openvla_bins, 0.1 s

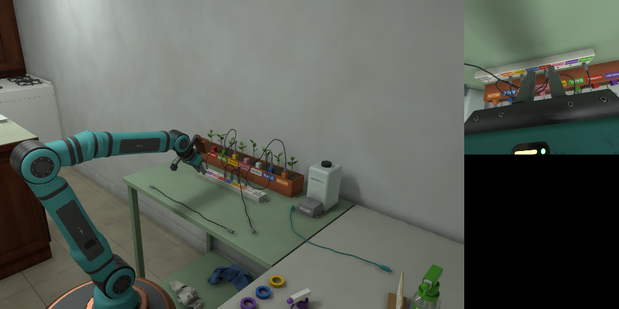R -142 75 1686, 39 59 71, -74 -26 62, 24. Base. Camera 816, 1 -93 -37

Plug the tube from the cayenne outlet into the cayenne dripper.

137 133 115 117 112 129 55 128 128 128
